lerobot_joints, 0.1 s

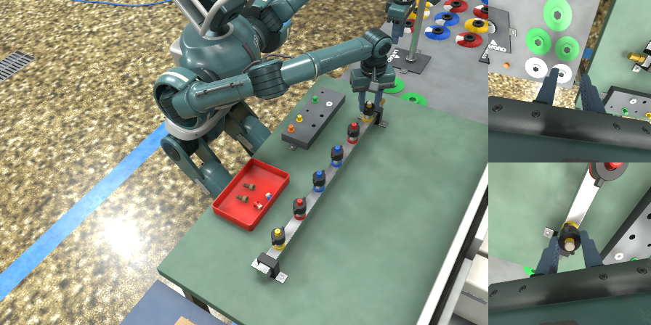R joints 118 -7 -109 59 -55 86 -66, 485 84 103, 1 0 -100, -80 -60 -1, 32. L joints 132 56 -114 89 -68 103 -149, 454 348 167, 0 0 -100, 2 -100 0, 34. Torso joints 247. Base. Camera 820 -873 986, -44 50 -74, 82 56 -11
{"right_j1.pos": 117.9, "right_j2.pos": -7.5, "right_j3.pos": -109.4, "right_j4.pos": 59.4, "right_j5.pos": -55.2, "right_j6.pos": 86.1, "right_j7.pos": -66.3, "right_grip.pos": 29, "left_j1.pos": 132.3, "left_j2.pos": 56.4, "left_j3.pos": -113.8, "left_j4.pos": 88.9, "left_j5.pos": -67.9, "left_j6.pos": 103.0, "left_j7.pos": -149.0, "left_grip.pos": 31, "t1.pos": 246.7, "forward.pos": 0.0, "left.pos": 0.0, "turn_left.pos": 0.0}

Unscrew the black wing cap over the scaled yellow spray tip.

{"right_j1.pos": 115.6, "right_j2.pos": -7.1, "right_j3.pos": -105.6, "right_j4.pos": 58.8, "right_j5.pos": -59.2, "right_j6.pos": 88.2, "right_j7.pos": -91.2, "right_grip.pos": 1, "left_j1.pos": 132.2, "left_j2.pos": 56.4, "left_j3.pos": -113.8, "left_j4.pos": 88.8, "left_j5.pos": -67.9, "left_j6.pos": 103.0, "left_j7.pos": -149.0, "left_grip.pos": 31, "t1.pos": 246.8, "forward.pos": 0.0, "left.pos": 0.0, "turn_left.pos": 0.0}
